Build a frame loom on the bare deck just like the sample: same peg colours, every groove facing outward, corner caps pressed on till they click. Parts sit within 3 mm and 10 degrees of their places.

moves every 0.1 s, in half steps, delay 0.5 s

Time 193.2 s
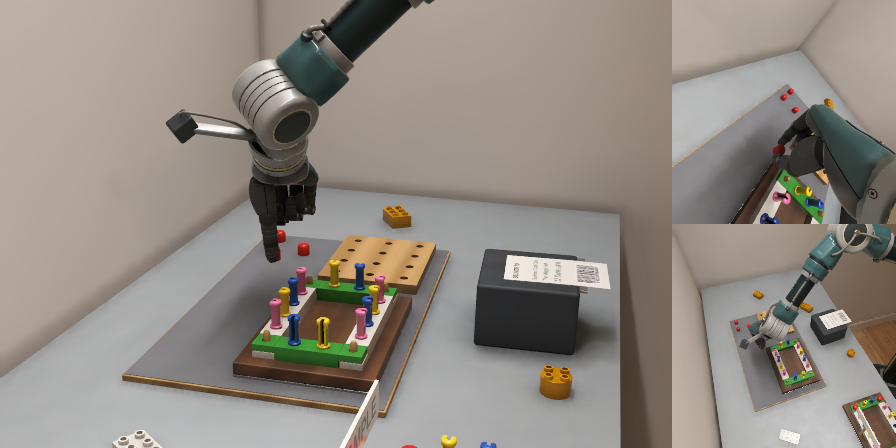C519 R480588493499600500498500600004t515532625i516559626m507544568r490540560l479539554e547489467

R510498388498462501500e490484465
R508504416498472501500e487496475
R505518450497484499500e486512486
R502528480
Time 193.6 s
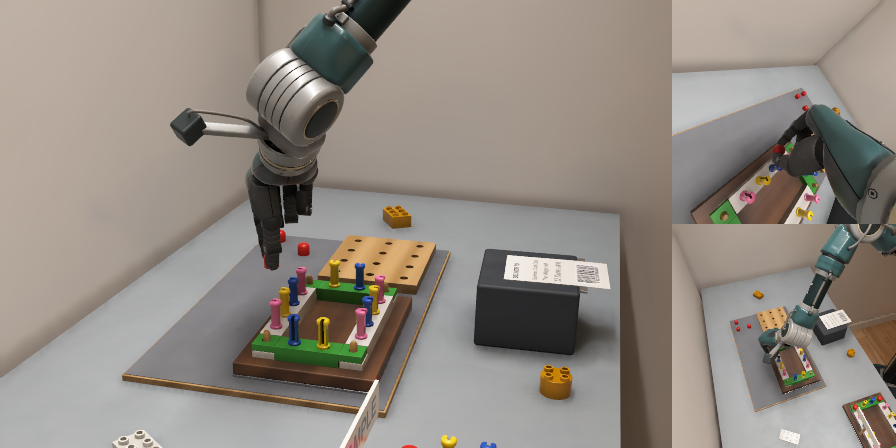C519 R481585471500600501474499597004t515532625i516559626m507544566r490541559l479540553e547480461

R502532495500498500500
R503524501
R504512500
R504502500498500501500
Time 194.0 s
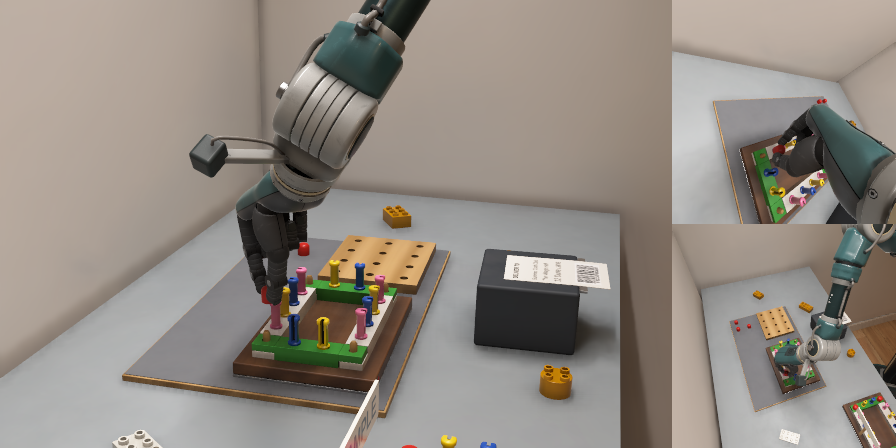C519 R482585450500600500452500587005t515532625i516559626m507545564r490542558l478541552e545476454

hold
hold
R500498500
R498500501
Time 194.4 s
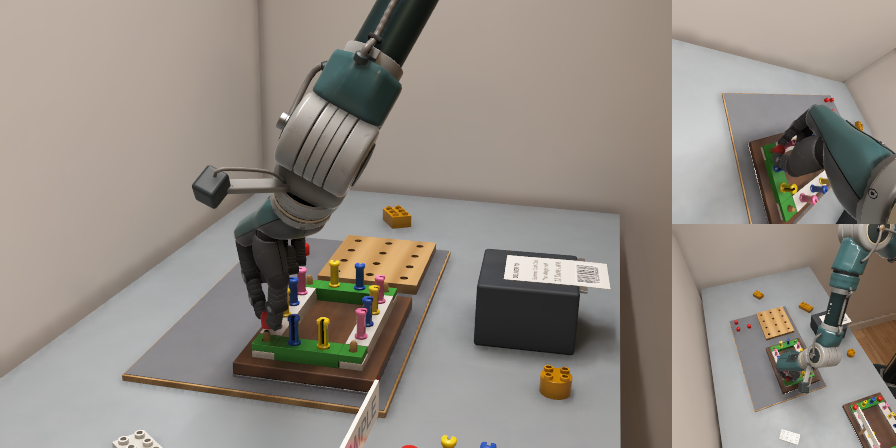C519 R482591449500600500450500587005t515532625i516559626m507545564r490542558l478541552e543480453

R496502502
R498506501
R502508499
R504508500
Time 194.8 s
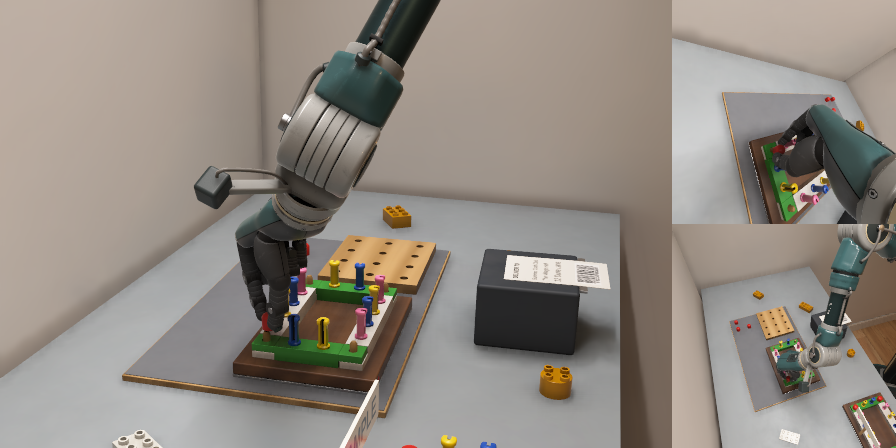C519 R482591449500600500450500587005t515532625i516559626m507545564r490542558l478541552e543480453

R502508499
R502508499
R502506499
hold
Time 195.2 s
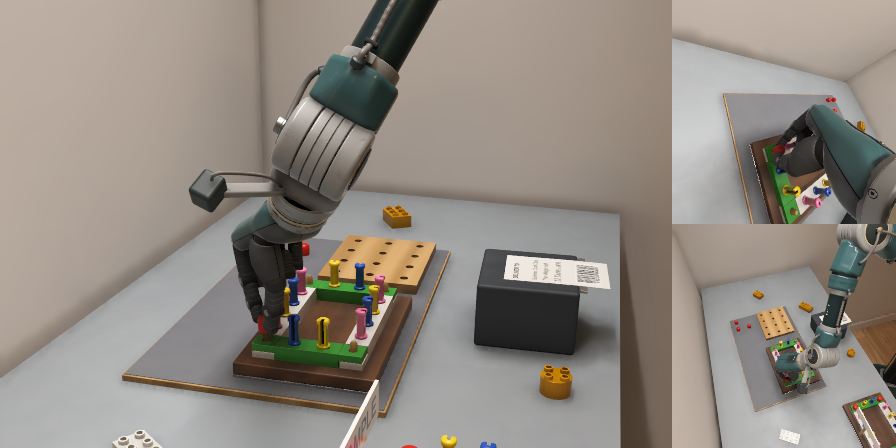C519 R481593449500600500450501587005t515532625i516559626m507545564r490542558l478541552e542481453

hold
hold
hold
hold
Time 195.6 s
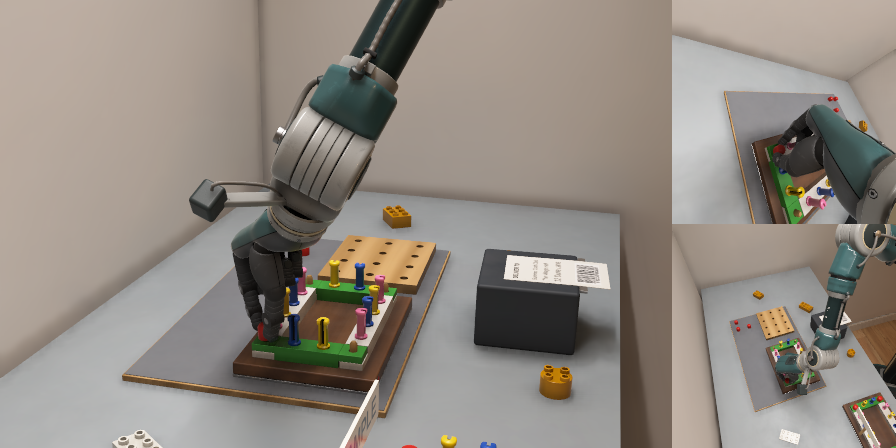C519 R481595449500600500450500587005t515532625i516559626m507545564r490542558l478541552e541483453

R503500501
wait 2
Rt503516495i503484494m500500501l500500501
R504502500t504526490i505475488
R504504500t505532486i506470484r500501499l501500500
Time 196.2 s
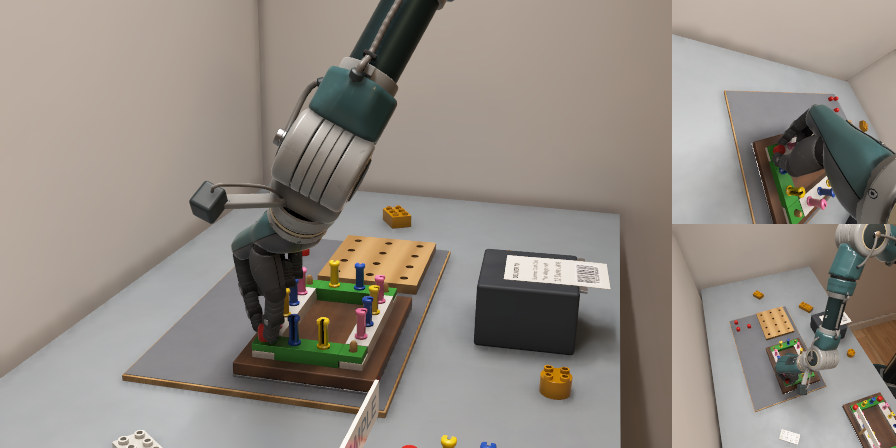C519 R481595449500600500450500587005t515532625i516559626m507545564r490542558l478541552e541483453

R504504498t504529488i505474487m500500499l500500499
R504508498t503530487i505473486m500500498r500501498
R503510501t504531486i506471485l500501499
R503512501
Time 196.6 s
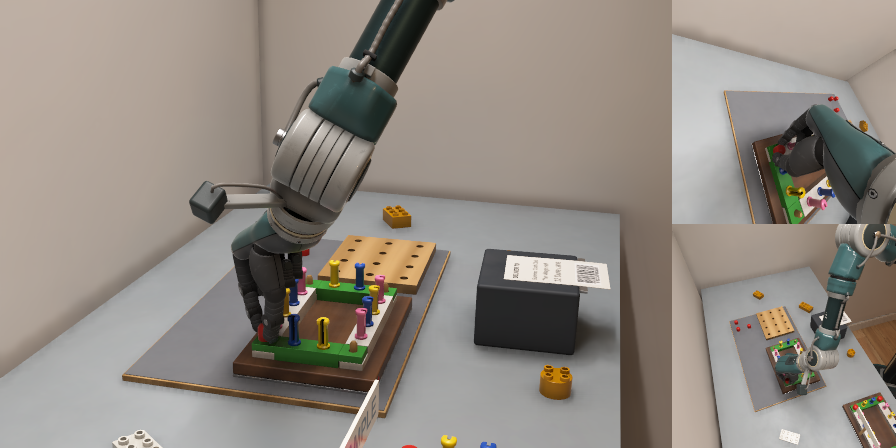C519 R481595450500600500450500587004t515532625i516558626m507545565r490542558l478541552e541483453

R504514500
hold
R505512502
R505506502
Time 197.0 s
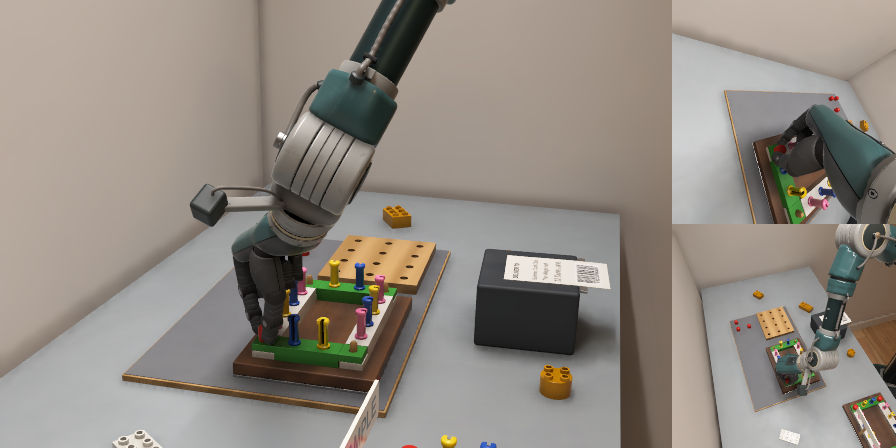C519 R481595449500600500450500587003t516533624i517557625m507545564r490543557l478541552e541483453

R505498502
R505494502
R504492500
R504492500
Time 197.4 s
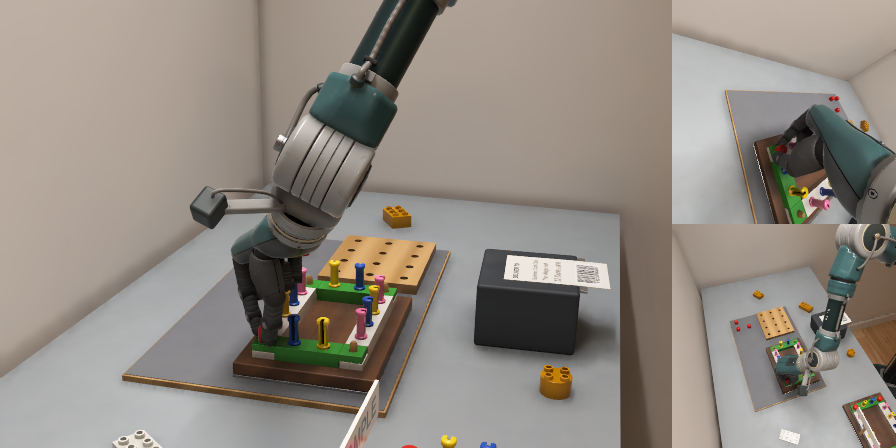C519 R480596449500600500450500587002t515534624i516557625m507545563r490543556l478542551e540484453

hold
hold
R504496500
hold
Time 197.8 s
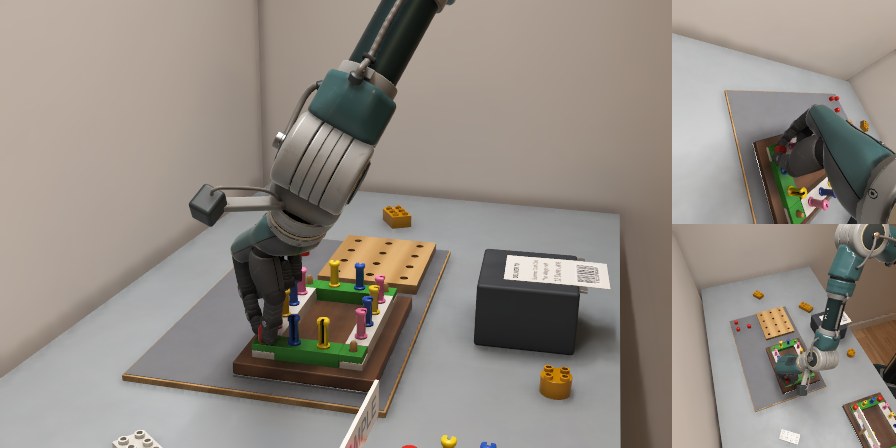C519 R481595449500600499450501587003t516533624i516557625m507545563r490543556l478542551e541484453

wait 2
Rt502519493i504482492
Rt500503499i500497499
Rt500499500i499501500
Rt499499500i497501500
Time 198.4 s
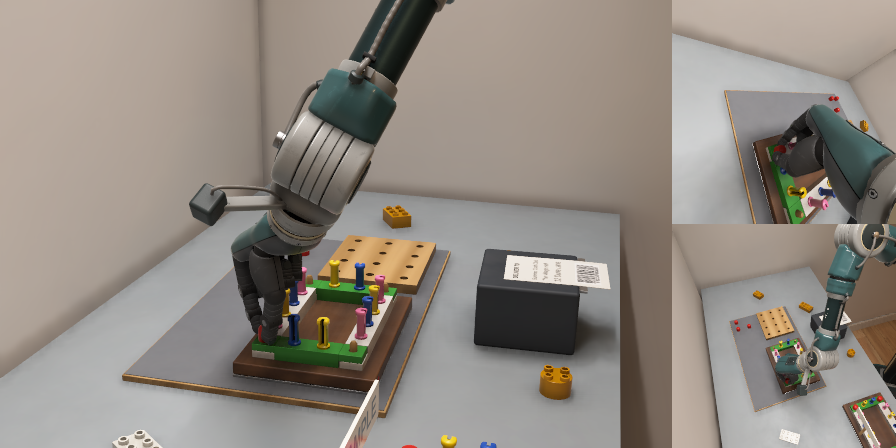C519 R481595449500600500450500587003t516533624i516557625m507545563r490543556l478542551e541483453

Rt500499500i499501500
R504498498t500498499i499502499
Rt500494499i499508499m500499503r500499502l500499502
Rt499494500i499510499m500498504r500497504l500499503
Rt499497500i499506500m500499507r500498506l501498505
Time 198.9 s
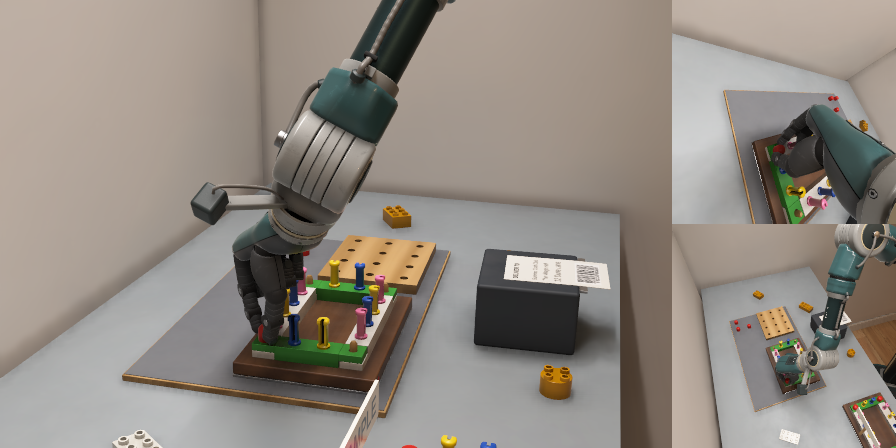C519 R481595450500600500450500587006t516531625i517559626m507545563r490543556l478542551e541483453

Rr500499503l501499503
R503492501m499500505r500500502l500500502
R503476501m499501503r500500502l500500502
R504462505m500500502
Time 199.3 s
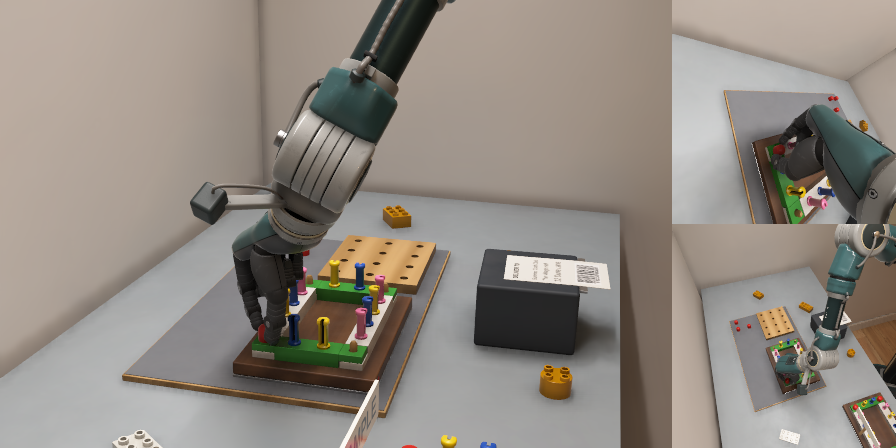C519 R481595449500600500450500587014t516526624i515566625m507544566r490541558l478541553e541483453

R505456511m500500502r500500502l500500502
R504464531m500500502r500500502
R506480560r500500502e521488524
R510494591l501499501e525494533
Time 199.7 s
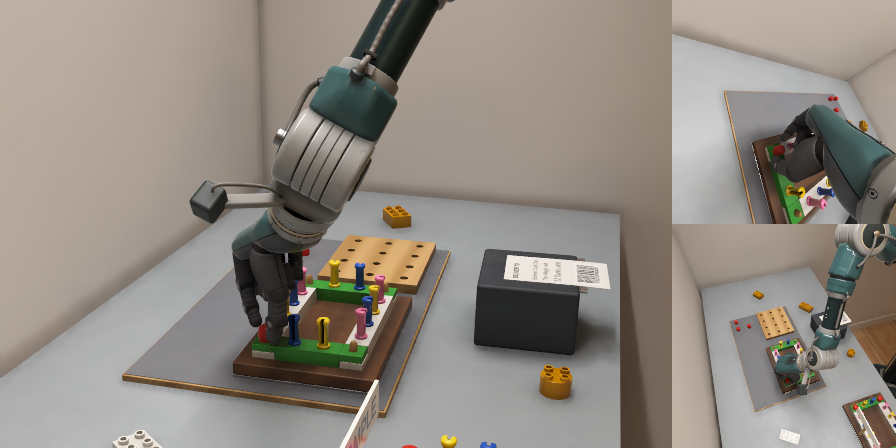C519 R481594450500600500450500587016t515525624i515569625m506543571r490540562l478540556e541483453

R513500614r500500501e526498537
R513500625e527502539
R513498629e523504534
R513498629e520508533
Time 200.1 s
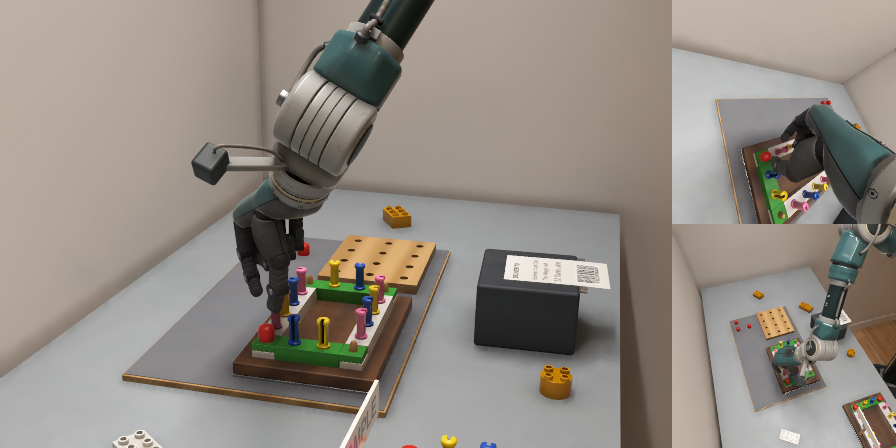C519 R481587454500600500450500587016t515525624i515569625m506543574r490540565l478540558e545478456

R513498631e516514532
R513498631
R513498629
R514498626
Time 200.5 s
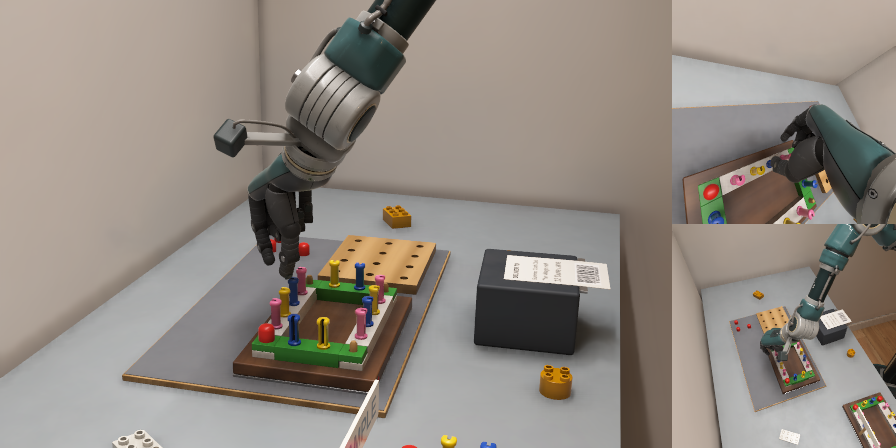C519 R483587477500600499450501587016t515525624i515569625m506543574r490540566l479539559e551477463

R513498625
R511500610
R510508582
R508518551
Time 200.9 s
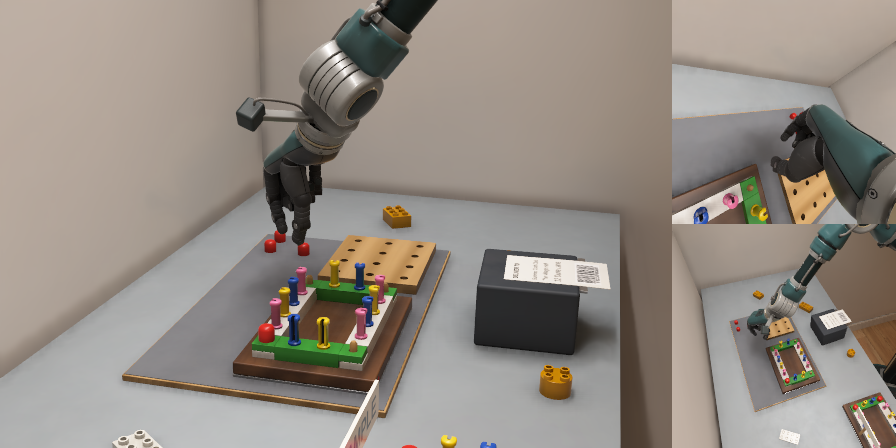C519 R485587504500600499450501587016t515525624i515569625m506543574r490540566l479539559e555478469

R505534522
R502546506
R502546499
R501532497
